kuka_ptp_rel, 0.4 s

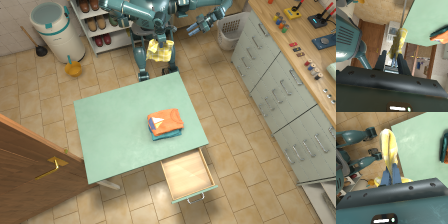R joints 145 10 -118 93 -36 79 -29, 382 -7 1095, 1 1 -100, 100 2 1, 5. L joints 93 86 -68 122 -32 69 131, 327 197 1108, 4 -87 -50, 100 4 1, 30. Torso joints 316. Base. Camera 1308 -176 2184, -39 9 -92, 22 97 0

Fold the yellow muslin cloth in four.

R: PTP_REL {A1 0.02, A2 0.05, A3 -0.01, A4 0.05, A5 -0.01, A6 -0.01, A7 0.00}
R: GRIP(6.6)
L: PTP_REL {A1 0.02, A2 -0.03, A3 0.01, A4 0.03, A5 -0.03, A6 -0.02, A7 0.06}
SET_base({forward 1.0, left 25.5, turn_left -2.76})
